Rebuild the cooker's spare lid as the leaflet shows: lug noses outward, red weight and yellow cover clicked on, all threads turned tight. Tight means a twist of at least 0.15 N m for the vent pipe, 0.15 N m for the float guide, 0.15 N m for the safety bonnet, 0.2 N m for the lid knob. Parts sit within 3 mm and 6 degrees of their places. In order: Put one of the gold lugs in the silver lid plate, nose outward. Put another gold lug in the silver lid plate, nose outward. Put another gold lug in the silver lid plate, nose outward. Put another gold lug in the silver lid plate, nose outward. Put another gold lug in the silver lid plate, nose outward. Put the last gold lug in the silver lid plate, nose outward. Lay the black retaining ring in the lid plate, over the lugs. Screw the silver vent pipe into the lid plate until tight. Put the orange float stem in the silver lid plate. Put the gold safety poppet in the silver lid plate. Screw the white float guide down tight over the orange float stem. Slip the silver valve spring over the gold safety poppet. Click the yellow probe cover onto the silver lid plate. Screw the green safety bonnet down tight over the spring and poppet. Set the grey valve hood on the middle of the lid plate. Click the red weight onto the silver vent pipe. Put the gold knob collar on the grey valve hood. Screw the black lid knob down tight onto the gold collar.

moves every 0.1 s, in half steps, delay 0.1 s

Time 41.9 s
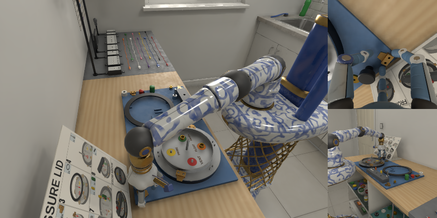C540 R488650328501600500411501454049t500467646i529516646m472516646e555572370

hold
hold
Rt500502500i498499500m502499500
Rt500508500i493496500m507496500
Rt500501500i499499500m501499500
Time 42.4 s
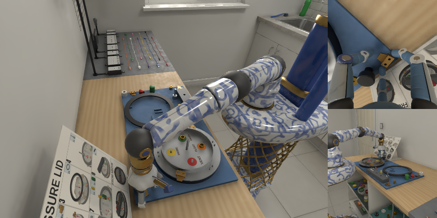C540 R488651328501600500411501454049t500468646i528516646m472516646e555573370

Rt500504499i494497498m506496498
Rt500503500i497499500m503498500
hold
Rt500503501i502501501m499501501
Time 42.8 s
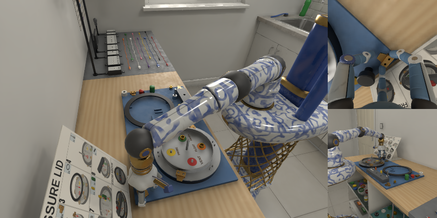C540 R488651328501600500411501454038t500473646i524513646m476513646e555573370

Rt500499500i499500500m501500500
Rt500502499i495497498m506497498
Rt500505497i490495496m510495496
Rt500505498
